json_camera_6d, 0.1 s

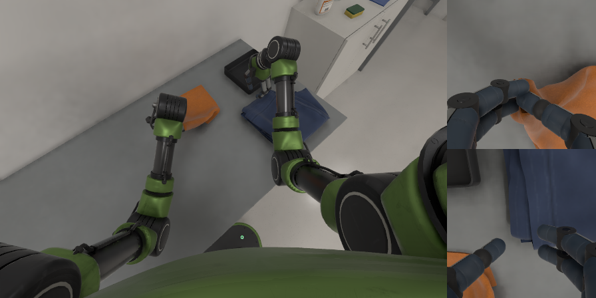R 128 -237 841, 0 44 90, 68 66 -32, 32, tips 0 -25 145, 12 24 147, -12 24 146. L -179 -83 801, -3 39 92, -43 -83 34, 0, tips 0 4 140, 12 -1 142, -12 -8 145. Base. Camera 792, 0 -44 -90
{"right": {"position": [0.128, -0.237, 0.841], "rotation": [0.731, -0.611, 0.303, 0.682, 0.656, -0.324], "gripper": 0.032, "thumb": [0.000, -0.025, 0.145], "index": [0.012, 0.024, 0.147], "middle": [-0.012, 0.024, 0.146]}, "left": {"position": [-0.179, -0.083, 0.801], "rotation": [-0.900, 0.391, -0.191, -0.435, -0.834, 0.339], "gripper": 0.000, "thumb": [0.000, 0.004, 0.140], "index": [0.012, -0.001, 0.142], "middle": [-0.012, -0.008, 0.145]}, "base": [0.000, 0.000, 0.000]}

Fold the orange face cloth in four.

{"right": {"position": [0.128, -0.237, 0.841], "rotation": [0.732, -0.611, 0.303, 0.682, 0.656, -0.324], "gripper": 0.032, "thumb": [0.000, -0.025, 0.145], "index": [0.012, 0.024, 0.147], "middle": [-0.012, 0.024, 0.146]}, "left": {"position": [-0.170, -0.086, 0.781], "rotation": [-0.900, 0.393, -0.189, -0.435, -0.838, 0.331], "gripper": 0.000, "thumb": [0.000, -0.012, 0.131], "index": [0.012, 0.009, 0.137], "middle": [-0.012, 0.010, 0.137]}, "base": [0.000, 0.000, 0.000]}
